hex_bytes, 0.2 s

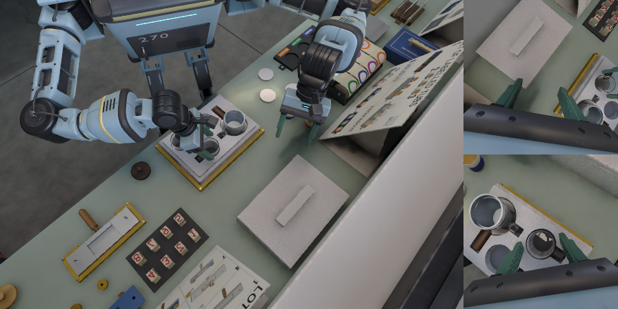R -61 739 390, 42 91 2, 6 -1 -100, 70. L 172 649 369, -15 91 -40, -95 -1 33, 70. Base. Camera 818, 1 90 44, 100 -1 0

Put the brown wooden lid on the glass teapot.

7F681B7017D27FD86A6388008008008008008005D3800800800
